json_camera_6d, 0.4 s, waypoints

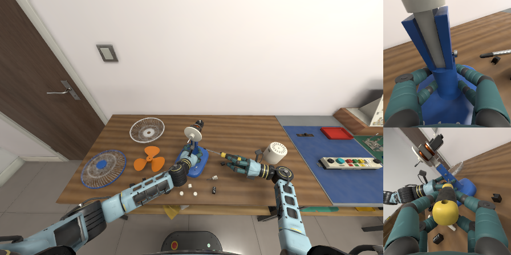R 184 163 624, -91 -21 35, 37 -5 93, 21, tips 19 -18 131, 19 19 130, -19 5 126, -19 -4 126. L 15 128 718, 32 -29 90, 89 41 -19, 28, tips 18 20 130, 19 -25 130, -19 -23 130, -19 27 131. Base. Head 0 47. Camera 682, 0 -68 -73
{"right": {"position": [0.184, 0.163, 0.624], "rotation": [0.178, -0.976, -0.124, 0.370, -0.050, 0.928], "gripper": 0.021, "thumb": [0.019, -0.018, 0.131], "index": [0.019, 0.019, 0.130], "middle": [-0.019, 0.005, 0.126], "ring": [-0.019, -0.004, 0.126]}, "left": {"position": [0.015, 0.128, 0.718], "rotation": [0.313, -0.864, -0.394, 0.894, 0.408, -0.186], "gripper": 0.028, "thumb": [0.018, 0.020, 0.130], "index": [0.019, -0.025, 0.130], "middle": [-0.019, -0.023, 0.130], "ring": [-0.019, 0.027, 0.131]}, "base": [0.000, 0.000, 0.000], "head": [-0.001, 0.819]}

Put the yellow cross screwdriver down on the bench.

{"right": {"position": [0.223, 0.173, 0.595], "rotation": [0.388, -0.638, 0.666, 0.310, 0.770, 0.557], "gripper": 0.006, "thumb": [0.018, 0.018, 0.109], "index": [0.018, -0.031, 0.085], "middle": [-0.019, -0.031, 0.093], "ring": [-0.019, 0.031, 0.092]}, "left": {"position": [0.015, 0.132, 0.719], "rotation": [0.320, -0.855, -0.408, 0.892, 0.416, -0.173], "gripper": 0.014, "thumb": [0.018, -0.015, 0.111], "index": [0.020, 0.027, 0.084], "middle": [-0.017, 0.029, 0.089], "ring": [-0.017, -0.027, 0.096]}, "base": [0.000, 0.000, 0.000], "head": [-0.002, 0.819]}
